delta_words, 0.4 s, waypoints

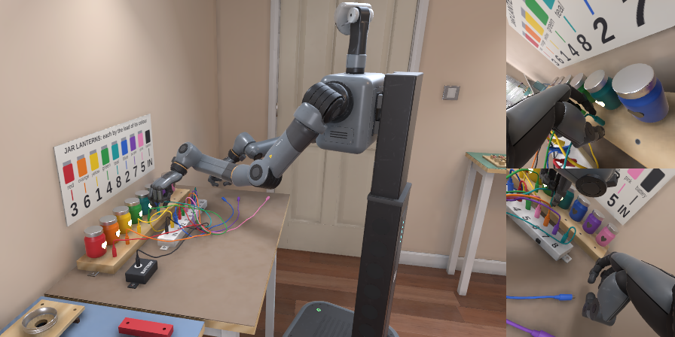R -135 561 1456, 0 100 0, -100 0 5, 7, tips 17 30 107, 25 63 109, 6 44 75, -13 40 66. L -338 550 1222, -6 99 -11, 71 13 69, 9, tips 24 -26 124, 25 -67 124, 6 -35 75, -12 -33 68. Base. Camera 617, 0 31 95, 100 -1 0

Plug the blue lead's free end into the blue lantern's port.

R right 8 down 55 near 16 ccw 8t500499500i500501499m500500499r500500500 L left 1 up 69 tipaway 0 open 1t500500500i500499500m500500500r500500500 B500500500
